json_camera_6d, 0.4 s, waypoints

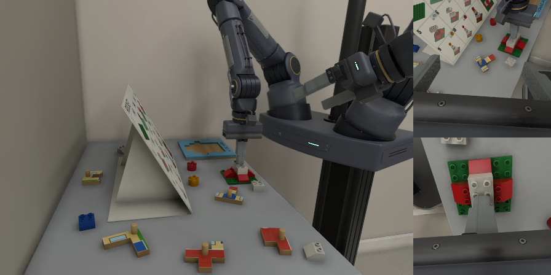R 104 68 880, -4 96 28, -98 2 -21, 0. L 222 -80 583, -65 33 68, 74 9 67, 110. Base. Camera 367, 4 -96 -28
{"right": {"position": [0.104, 0.068, 0.880], "rotation": [0.206, 0.279, -0.938, -0.978, 0.021, -0.208], "gripper": 0.000}, "left": {"position": [0.222, -0.080, 0.583], "rotation": [-0.162, -0.940, 0.299, 0.740, 0.085, 0.667], "gripper": 0.110}, "base": [0.000, 0.000, 0.000]}

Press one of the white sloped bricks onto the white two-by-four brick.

{"right": {"position": [0.107, 0.030, 0.883], "rotation": [0.206, 0.281, -0.937, -0.978, 0.022, -0.208], "gripper": 0.040}, "left": {"position": [0.223, -0.079, 0.583], "rotation": [-0.161, -0.940, 0.300, 0.740, 0.086, 0.667], "gripper": 0.110}, "base": [0.000, 0.000, 0.000]}
